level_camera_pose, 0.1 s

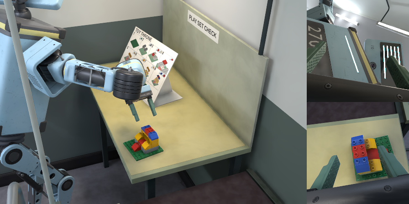R -30 851 1218, 35 69 -63, -87 0 -49, 70. L -525 747 1593, 58 -57 -58, 12 -65 75, 110. Base. Camera 987, 0 54 84, 100 0 0
R492713554535569437413500451070 L369687648558443442512435575110 B500500500

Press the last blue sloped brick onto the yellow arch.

done
